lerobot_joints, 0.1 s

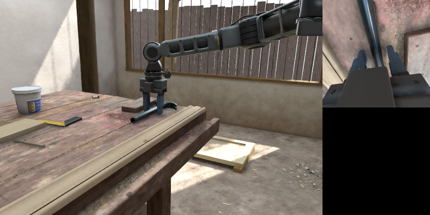R joints 57 80 -98 76 82 -80 -66, 899 -221 15, 0 1 -100, 100 -7 0, 48. Torso joints 221. Camera 461 660 289, 40 -88 -26, -91 -42 0
{"j1.pos": 56.5, "j2.pos": 79.8, "j3.pos": -97.9, "j4.pos": 75.6, "j5.pos": 82.3, "j6.pos": -79.7, "j7.pos": -65.8, "grip.pos": 51, "t1.pos": 220.6}

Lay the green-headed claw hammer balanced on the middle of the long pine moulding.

{"j1.pos": 56.4, "j2.pos": 79.7, "j3.pos": -97.9, "j4.pos": 75.4, "j5.pos": 82.3, "j6.pos": -79.6, "j7.pos": -65.9, "grip.pos": 51, "t1.pos": 220.6}
